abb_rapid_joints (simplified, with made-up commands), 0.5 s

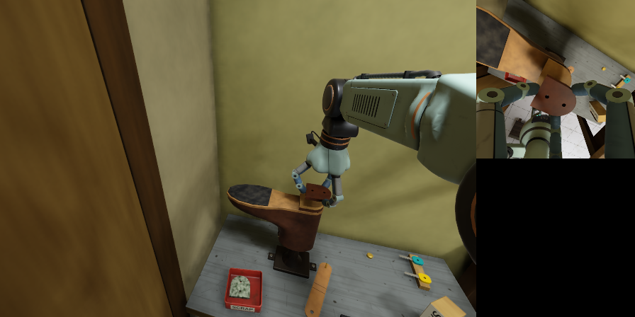R joints 11 7 82 3 76 105, 472 -80 316, 8 1 -100, -44 -90 -4, 55, tips 0 -36 140, 30 18 138, -31 17 138. Torso joints 216. Base. Head -9 29. Camera 67 195 668, 86 -14 -49, -16 -99 0
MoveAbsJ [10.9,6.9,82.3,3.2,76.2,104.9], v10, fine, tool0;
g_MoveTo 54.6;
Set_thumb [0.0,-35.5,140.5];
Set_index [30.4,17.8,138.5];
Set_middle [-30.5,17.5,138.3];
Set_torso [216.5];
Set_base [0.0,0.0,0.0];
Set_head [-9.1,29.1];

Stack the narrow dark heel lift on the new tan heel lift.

MoveAbsJ [10.2,13.2,75.5,3.1,80.9,105.7], v60, fine, tool0;
g_MoveTo 40.2;
Set_thumb [0.0,-25.8,137.2];
Set_index [17.6,11.1,134.2];
Set_middle [-18.0,10.7,133.6];
Set_base [-0.1,0.0,0.0];
